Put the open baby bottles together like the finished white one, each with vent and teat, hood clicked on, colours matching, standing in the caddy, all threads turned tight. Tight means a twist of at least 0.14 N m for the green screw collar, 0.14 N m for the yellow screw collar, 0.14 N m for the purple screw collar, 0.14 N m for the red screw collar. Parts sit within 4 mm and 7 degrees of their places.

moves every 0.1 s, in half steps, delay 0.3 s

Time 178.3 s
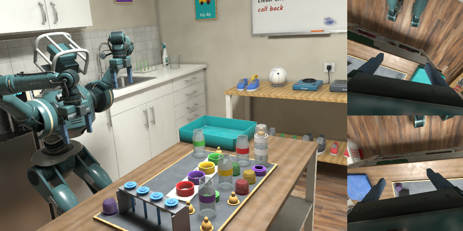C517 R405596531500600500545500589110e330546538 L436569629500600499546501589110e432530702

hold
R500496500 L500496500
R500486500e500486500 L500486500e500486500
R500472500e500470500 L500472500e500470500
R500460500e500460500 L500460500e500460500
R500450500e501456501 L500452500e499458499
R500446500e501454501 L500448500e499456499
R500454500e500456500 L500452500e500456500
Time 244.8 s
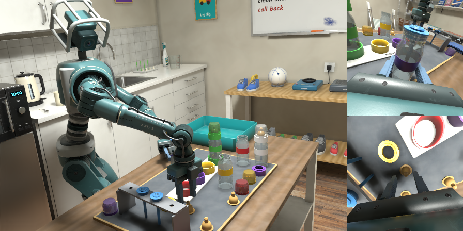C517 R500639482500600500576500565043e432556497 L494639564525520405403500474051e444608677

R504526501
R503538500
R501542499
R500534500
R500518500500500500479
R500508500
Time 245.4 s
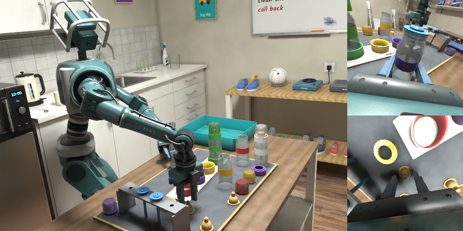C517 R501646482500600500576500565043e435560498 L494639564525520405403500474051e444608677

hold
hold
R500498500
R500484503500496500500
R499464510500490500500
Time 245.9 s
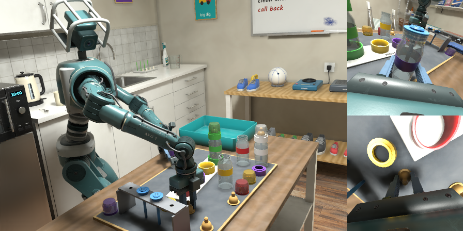C517 R501649482500600500576500565026e436561498 L494639564525520405403500474051e444608677

R496442537500478500500
R494430567500464500500
R492432592500456500500
R489442605500456500500
R489448614500454500500
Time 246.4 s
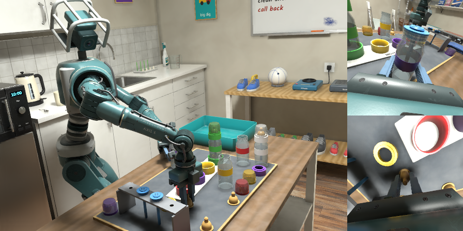C517 R500640488500600500567500574024e431555497 L494639564525520405403500474051e444608677

R489450614501454501500
R489450614501454501500
R489452617501454501500
R489452617501454501500
R489452617501454501500
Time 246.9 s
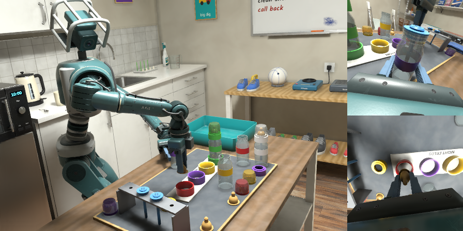C517 R497623520500600500526500596024e428551497 L494639564525520405403500474051e444608677

R489452617501456501500
R489456617501456501500
R490468610501458501500
R490482598501462501500e573542536
R492504568501472499500e548522527
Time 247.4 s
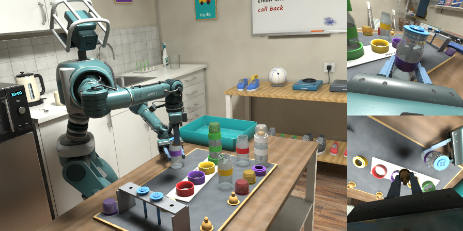C517 R494611549500600500488500599024e440561500 L494639564525520405403500474051e444608677

R496520537501482499500
R499518513501492501500
hold
hold
hold
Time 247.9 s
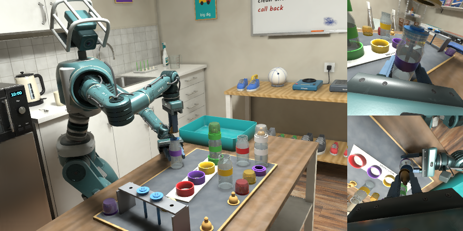C517 R492610567500600500462500592024e451568505 L494639564525520405403500474051e444607677

R499510501
R499522501
R499528501
R500526500
R500518500
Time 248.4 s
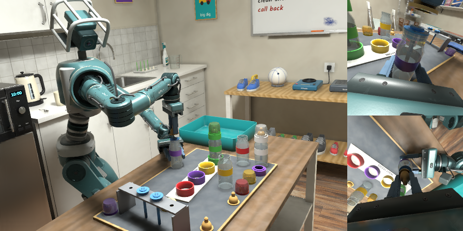C517 R492612567500600501462499592024e451568505 L494639564525520405403500474051e444607677

R500512500500498500515
R500508500
R500506500500500500500
hold
R500496500
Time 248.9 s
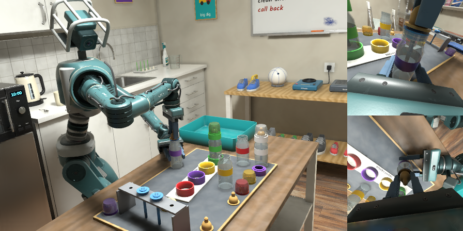C517 R492617568500600501461499592037e450569505 L494639564525520405403500474051e444607677

R501482501
R504464498501500496527
R515438489502502491500
R527422479504504490500
R553444459504504490500
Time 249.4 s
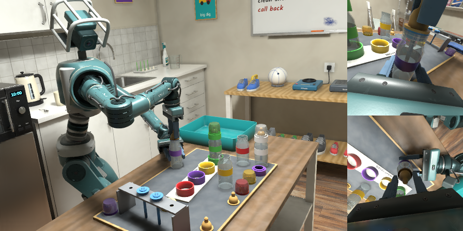C517 R492613567501600501461500592041e450568505 L494639564525520405403500474051e444607677

R576480439505502488500
R587514430505502488500
R591536431504504487500
R597548437505504486500
R600550445505502486500
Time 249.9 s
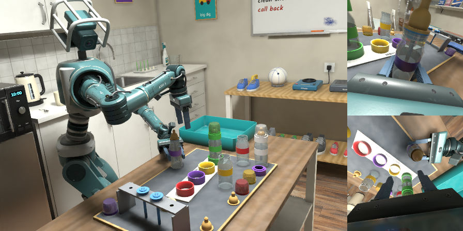C517 R508603555511599505464499593066e448565503 L494639564525520405403500474051e444607677

R606552453503502484500
R611554463503504484500
R613554472505504486500e553532540
R615552482503504484500
R616550491503502484500
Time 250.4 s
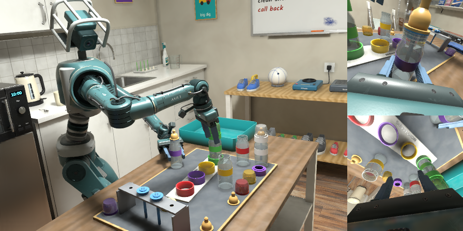C517 R536616541524597509467500594066e454571507 L494639564525520405403500474051e444607677

R612554498503502484500
R606560501503504484500
R591564503504504487500
R558558504501502490500
R530544503500502492500
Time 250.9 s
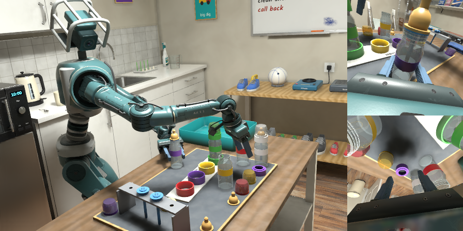C517 R566630538537592512470499595066e471579525 L494639564525520405403500474051e444607677

R511524499
hold
hold
hold
R503514500
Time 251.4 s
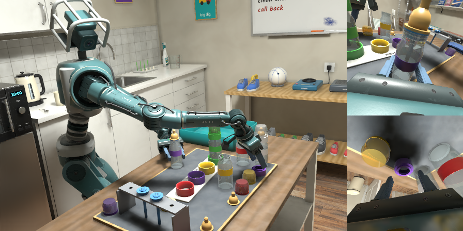C517 R574639539542590513471500596066e477582534 L494639564525520405403500474051e444608677

R503528500
R501538501
R501540501
R500530500
R500518500501500501482
hold
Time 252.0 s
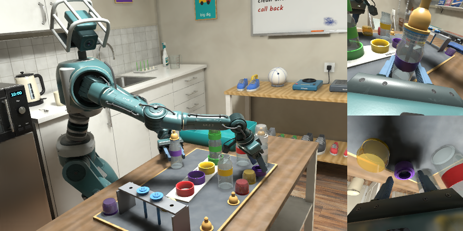C517 R575645538542590513471500596066e478585538 L494639564525520405403500474051e444608677

hold
hold
hold
hold
hold
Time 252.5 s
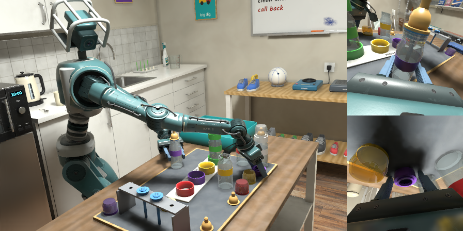C517 R575648538542590513471499596066e479585540 L494639564525520405403500474051e444608677

hold
R500498500500498500500
R500486500500494500494
R500468503500486500500
R497444506500466500500
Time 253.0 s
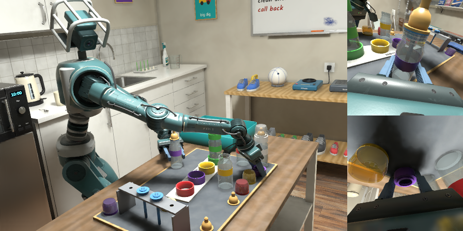C517 R575648538542590513471499596052e479585540 L494639564525520405403500474051e444608677

R492422506500444500500
R481406507501428501500
R465398509501418501500
R445404510501416501500
R427416507501416499500
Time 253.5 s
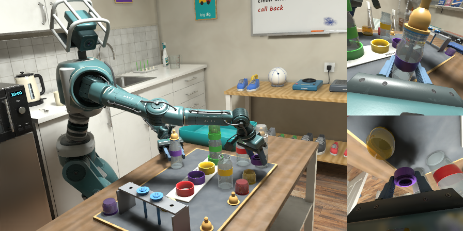C517 R572628540531590530431500572052e481576540 L494639564525520405403500474051e444608677

R412434505501418499500e465496437
R404452505501422501500e464498441
R398460508501422501500
R393462512501418501500
R390460517500416503500
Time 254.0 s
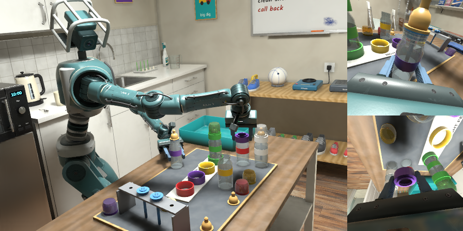C517 R553611541506590543401501512052e476570529 L494639564525520405403500474051e444608678

R392460524499414501500e468484461
R394460531500414500500e467468459
R397458537501414501500e471456466
R405460546500416503500e480446477
R412462550500418503500e489438488 Le499498499
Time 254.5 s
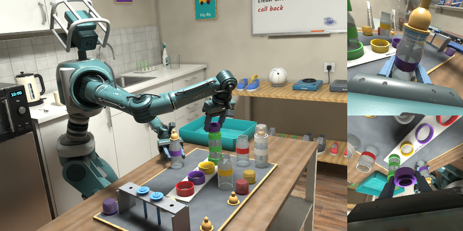C517 R522599548472590532426501433052e467567517 L494639564525520405403500474051e444608677

R418468553500420503500e494442497
R424478552500424500500e502452504
R431498551500428500500e506468508
R440522546500432503500e512484513
R457550534500434503500
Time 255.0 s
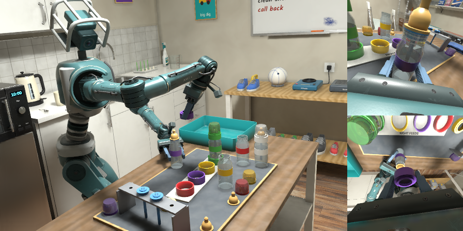C517 R501590560458590506485500401052e464553514 L494639564525520405403500474051e444607677

R474566520500440500500
R488558508500454500500
R496538502500470500500
R500518500500486500500
hold
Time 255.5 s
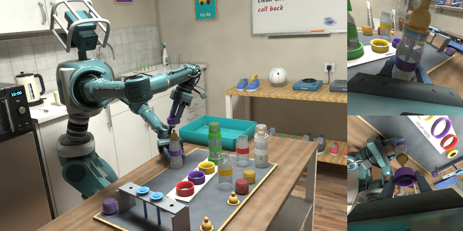C517 R491602567460590482540500409052e467553517 L494639564525520405403500474051e444608678

hold
hold
R501516499
R500534497
R500550497
R500556500
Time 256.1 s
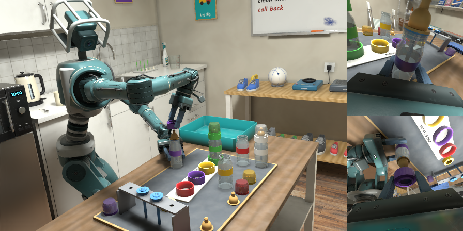C517 R491606567461590480546500411052e468555518 L494639564525520405403500474051e444608678

R500546500
R500532500
R500522500e500502500
R500518500500500500512e500498500
hold
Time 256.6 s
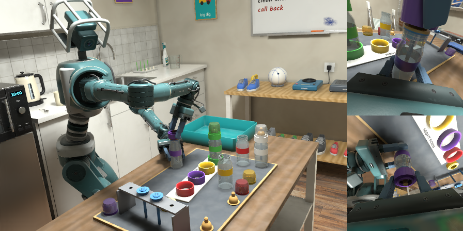C517 R491618567461590480546500411052e468559518 L494639564525520405403500474051e444608678

R500504500
hold
R500500500501500499500
R501500501505500491500
R501500501509500484500
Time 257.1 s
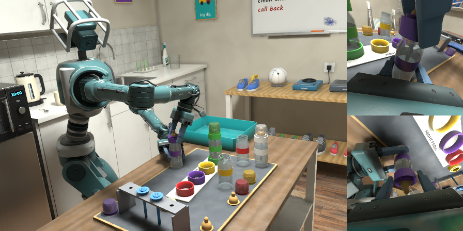C517 R491620567461590480546500411064e468558518 L494640564525520405403500474051e444608677

R501502501511500475500
R503502500515500468500
R503500500518500465500
R503500500518500465500
R501500501515500471500
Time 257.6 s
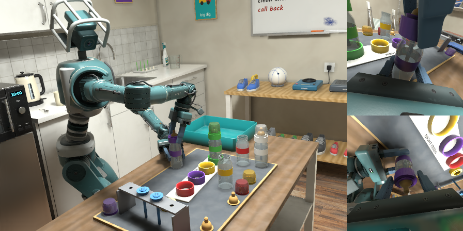C517 R491621567475596486546500411064e462559512 L494640564525520405403500474051e444608677

R501500501512500481484
R503500500507500490500
hold
hold
R500500500500504500500
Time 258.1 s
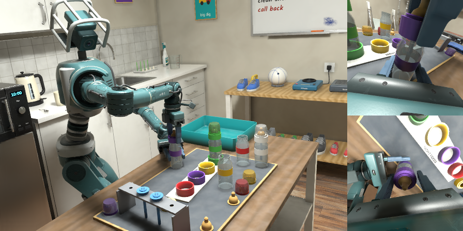C517 R491620567500600500546500411054e451559505 L494640564525520405403500474051e444607677

R500500500500524500495
R500502500500550500500
R500502500500580500500
R500502500499602499500
R500502500500610500500
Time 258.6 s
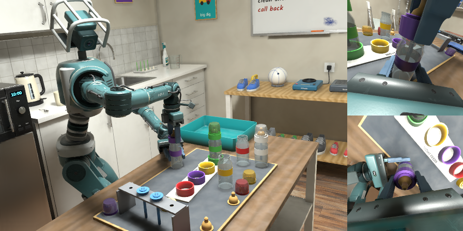C517 R492620567500600501534501406052e451559505 L494640564525520405403500474051e444607677

R500502500501614499500e501496499
R500502500501614499500
R500502500501612499500
R500502500501614499500
R501502501501614499500
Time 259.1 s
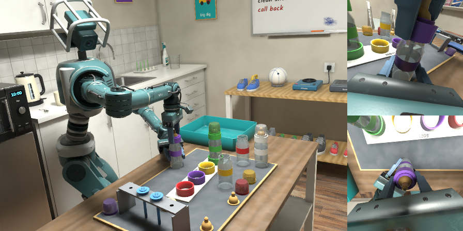C517 R491621567500600500443500418052e451559505 L494640564525520405403500474051e444607677

R503502500501614499500
R503502500501614499500
R501502499500614497500e499494499 Le501500501
R501502499500614497500
R503502500500614497500
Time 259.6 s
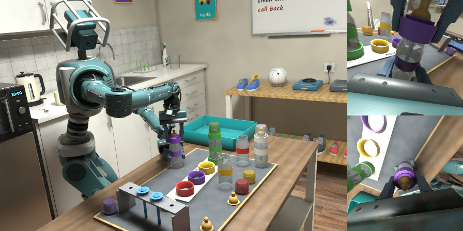C517 R491621567499600500402499520052e451560505 L494640564525520405403500474051e444607677

R501502499500614497500
R501502499500614497500
R501502499500614497500
R501502499499614499500
R500502500499614499500
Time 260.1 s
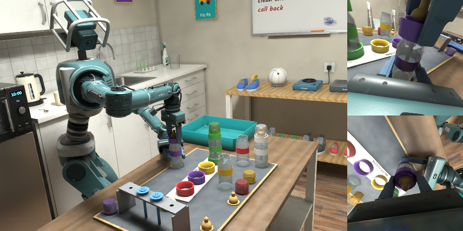C517 R491621567499600501460499592052e451560505 L494640564525520405403500474051e444607677

R500502500499612499500e501494501 Le501500501
R500502500499612499500
R500502500500614500500
R500502500500612500500
R500502500501592499500
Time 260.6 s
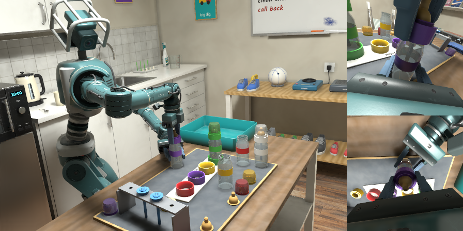C517 R492621567500600501560500580052e451559505 L494640564525520405403500474051e444607677

R500502500501566499510
R500502500500536500500
R500500500500512500500
hold
R500500500
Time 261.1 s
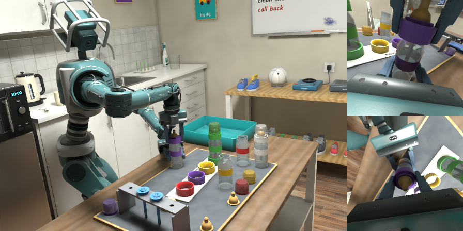C517 R491621567500600500599500511059e451560505 L494640564525520405403500474051e444607677

hold
hold
hold
R500500500500476500500
R500500500500448500500
R500500500500420500500
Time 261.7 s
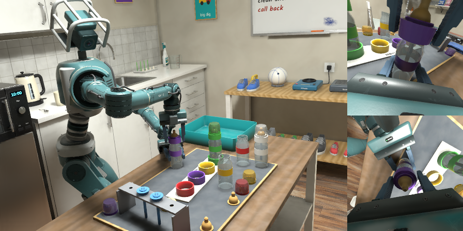C517 R492621567500600500600500509062e451560505 L494640564525520405403500474051e444607677

R500500500500400500500e500494500 Le500502500
R500500500499392501500
R500498500500390500500
R500500500500388500500
R500500500500390500500
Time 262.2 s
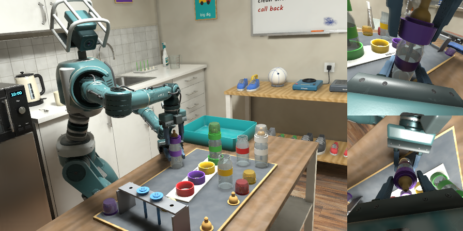C517 R492621567500600500566500575062e451559505 L494640564525520405403500474051e444608677

R500500500499390501500
R500500500499388501500
R500500500500388500500
R500500500500390500500e503494500
R500500500499390499500
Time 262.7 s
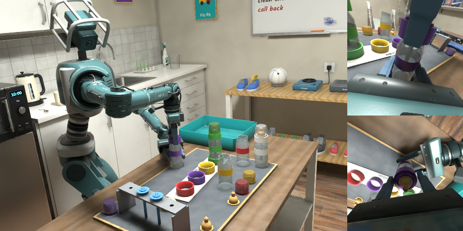C517 R492621567500600500469500595062e451560505 L494640564525520405403500474051e444608677

R501500501499388499500
R500502500499388501500
R500500500499388501500
R500500500500388500500
R500500500500388500500
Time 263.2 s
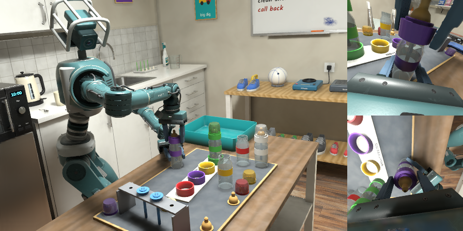C517 R492621567500600500402500522062e451560505 L494640564525520405403500474051e444607677

R500500500499390501500
R500500500499390501500e501494501 Le501500501
R500500500500388500500
R500498500500388500500
R500500500500390500500
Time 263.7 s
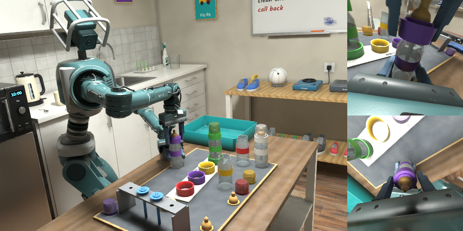C517 R492622567500600500431500427062e451559505 L494640564525520405403500474051e444607677

R500500500500392500500
R500500500500410500500
R500500500500434500486
R500500500500464500500
hold
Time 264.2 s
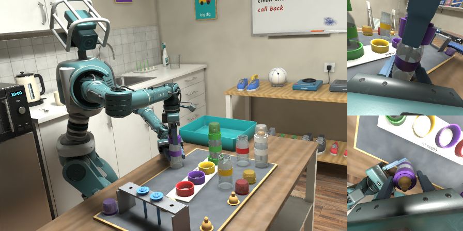C517 R492621567500600501521501402062e451560505 L494640564525520405403500474051e444607677

hold
hold
R500500500500500500493
R500500500500500500504
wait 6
R500502500500524500500
R500502500500552500500
R500502500500580500500e501494501 Le501500501
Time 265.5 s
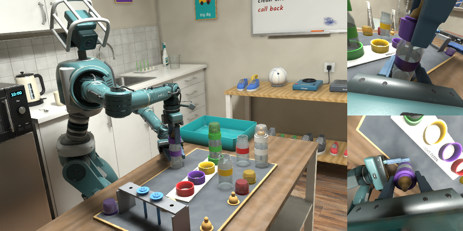C517 R492621567500600501537501407053e451560504 L494640564525520405403500474051e444607677

R500502500500602500500
R500502500500612500500
R500502500501614499500
R500502500501612499500
R500502500501612499500
